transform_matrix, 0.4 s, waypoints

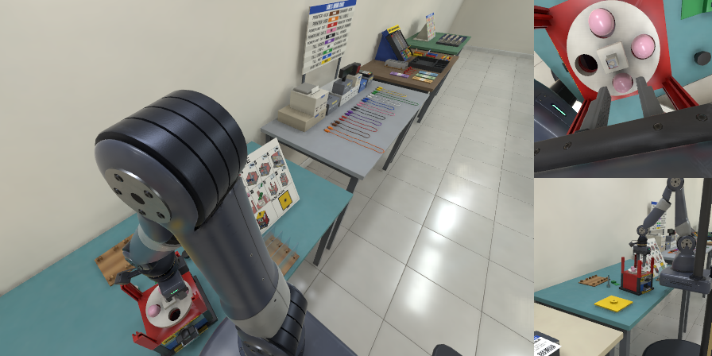R 319 89 929, 0 0 -100, 98 -22 0, 37. Base. Camera -5 92 1560, 47 -54 -70, -75 -66 0
matrix: 0.217 0.976 -0.004 0.319 0.976 -0.217 0.001 0.089 0.000 -0.004 -1.000 0.929; gripper: 0.037
base: 0.000 0.000 0.000

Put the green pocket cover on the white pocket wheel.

matrix: 0.442 0.897 -0.002 0.348 0.897 -0.442 0.000 0.089 -0.001 -0.001 -1.000 1.009; gripper: 0.052
